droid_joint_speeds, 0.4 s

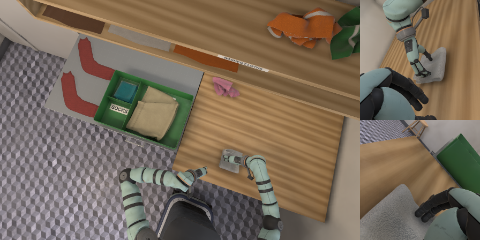R joints 69 28 -45 61 115 -87 -35, 583 -49 806, 0 1 -100, -7 100 1, 47, tips 12 10 105, 18 68 105, 3 71 105. L joints 56 54 -36 130 88 -96 61, 450 107 923, 0 0 -100, -75 67 0, 18, tips 13 -24 104, 17 -55 105, 3 -55 105. Torso joints 191. Base. Camera 452 220 2073, 19 8 -98, 38 -93 0

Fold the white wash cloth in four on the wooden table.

[-0.14, 0.16, -0.04, 0.43, -0.29, 0.29, 0.47, 0.50, 0.000, -0.003, 0.000, 0.000, -0.003, 0.000, 0.000, -0.008, 0.000, 0.00, 0.00, 0.00, 0.00, 0.00, 0.00, 0.00, 0.78, 0.000, 0.000, 0.000, 0.000, 0.000, 0.000, 0.000, 0.000, 0.000, 0.000, 0.000, 0.000, 0.000]
